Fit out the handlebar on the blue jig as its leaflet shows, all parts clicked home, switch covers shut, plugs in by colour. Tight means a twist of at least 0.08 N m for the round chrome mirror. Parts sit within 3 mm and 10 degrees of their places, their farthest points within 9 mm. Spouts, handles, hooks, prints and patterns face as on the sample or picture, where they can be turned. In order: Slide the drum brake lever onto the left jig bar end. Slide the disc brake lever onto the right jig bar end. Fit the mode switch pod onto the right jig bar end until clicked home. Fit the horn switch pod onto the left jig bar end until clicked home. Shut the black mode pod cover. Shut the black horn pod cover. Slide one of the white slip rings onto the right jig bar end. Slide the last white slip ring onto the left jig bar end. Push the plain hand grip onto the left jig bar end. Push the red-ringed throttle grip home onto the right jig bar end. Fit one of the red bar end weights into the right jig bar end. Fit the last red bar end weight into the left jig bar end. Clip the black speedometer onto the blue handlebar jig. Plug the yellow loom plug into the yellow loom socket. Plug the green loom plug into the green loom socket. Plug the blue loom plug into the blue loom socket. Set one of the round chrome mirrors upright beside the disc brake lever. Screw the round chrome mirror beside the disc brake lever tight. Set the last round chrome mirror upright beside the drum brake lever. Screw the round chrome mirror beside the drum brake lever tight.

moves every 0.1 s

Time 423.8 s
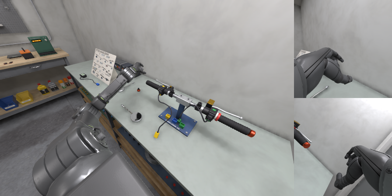C539 R628581257531577556538436567032t512509591i513569591m505536562r492534555l482532550e596546145 L496582426561556556531548418032t512492605i512430605m505464563r492466555l482467550e430595328 E543540

L479551512483484496500e513515498
L479551512482484496500
L479551512482484496500
L479551512482484496500
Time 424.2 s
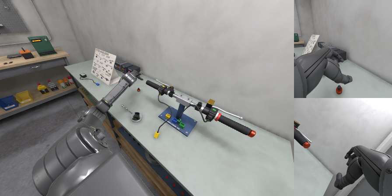C539 R628581257531577556538436567032t512509591i513569591m505536562r492534555l482532550e596546145 L489600431554564554548529417032t512492605i512430605m505464563r492466555l482467550e435600327 E543540

L479552512482484496500
L479552512482484496500
L479550511483484496500
L482543510485486496500
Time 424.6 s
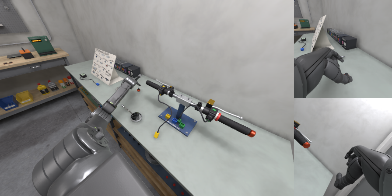C539 R628581257531577556538436567032t512509591i513569591m505536562r492534555l482532550e596546145 L481618435548573549563510423032t512492605i512430605m505464563r492466555l482467550e442603328 E543540

L486534507488489497500
L491520504493493498500
hold
hold
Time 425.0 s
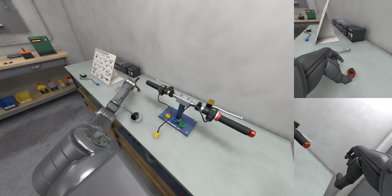C540 R628581257531577556538436567032t512509591i513569591m505536562r492534555l482532550e596545144 L478627437546576545571500429032t512492605i512430605m505464563r492466555l482467550e446603330 E543540

hold
hold
L503509503
L506518507
